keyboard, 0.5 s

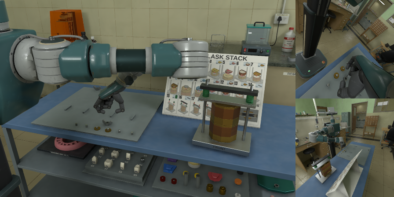R -157 461 873, 0 100 -1, -100 0 -3, 24, tips 17 19 106, 17 74 108, 6 44 75, -10 40 66, -22 39 59. Base. Camera 1397, -1 41 91, 100 2 0

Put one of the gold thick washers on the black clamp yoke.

> a12 f54 w2 q3
